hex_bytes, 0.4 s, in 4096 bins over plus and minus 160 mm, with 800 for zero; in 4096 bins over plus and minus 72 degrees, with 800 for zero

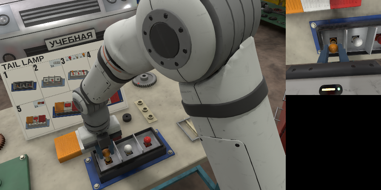R -148 559 403, 1 100 -1, 90 0 44, 24. Camera 639, -4 64 77, 100 6 0

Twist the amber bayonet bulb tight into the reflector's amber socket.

803800829800800800D55
